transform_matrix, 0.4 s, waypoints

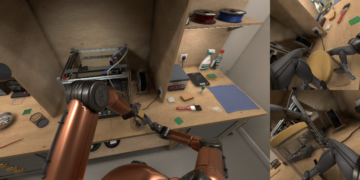R 498 -107 85, 14 99 -5, 99 -13 2, 81, tips 12 -31 88, 18 109 89, 3 105 96, -10 105 93. L 495 -100 169, 2 -3 -100, -88 46 -3, 81, tips 13 29 91, 18 -108 92, 3 -106 95, -10 -103 94. Camera 60 -13 871, 69 -11 -72, -16 -99 0
right matrix: -0.017 0.991 0.136 0.498 0.055 -0.135 0.989 -0.107 0.998 0.025 -0.053 0.085; gripper: 0.081; thumb: 0.012 -0.031 0.088; index: 0.018 0.109 0.089; middle: 0.003 0.105 0.096; ring: -0.010 0.105 0.093
left matrix: -0.465 -0.885 0.025 0.495 -0.885 0.465 -0.026 -0.100 0.011 -0.034 -0.999 0.169; gripper: 0.081; thumb: 0.013 0.029 0.091; index: 0.018 -0.108 0.092; middle: 0.003 -0.106 0.095; ring: -0.010 -0.103 0.094

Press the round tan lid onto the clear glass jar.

right matrix: -0.017 0.990 0.137 0.497 0.056 -0.135 0.989 -0.115 0.998 0.025 -0.053 0.085; thumb: 0.012 -0.031 0.089; index: 0.018 0.107 0.092; middle: 0.003 0.107 0.093; ring: -0.011 0.108 0.090
left matrix: -0.465 -0.885 0.024 0.495 -0.885 0.465 -0.025 -0.100 0.011 -0.033 -0.999 0.175; thumb: 0.013 0.028 0.093; index: 0.017 -0.106 0.093; ring: -0.011 -0.106 0.092
